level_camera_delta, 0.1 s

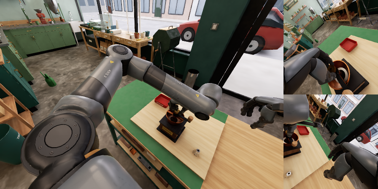R 415 333 241, 1 100 0, 25 0 97, 41, tips 17 18 123, 26 75 125, 6 76 125, -13 40 67. L 196 450 381, 1 100 0, 64 -1 -77, 21, tips 16 -28 123, 25 -65 124, 6 -65 124, -14 -43 56. Camera 1470, 0 66 75, 100 0 0

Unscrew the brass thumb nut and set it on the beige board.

R500500501500500500501t500500500i500500500m500500500r500501500 L499500501500503501486t503483495i500507498m500507498r500500500
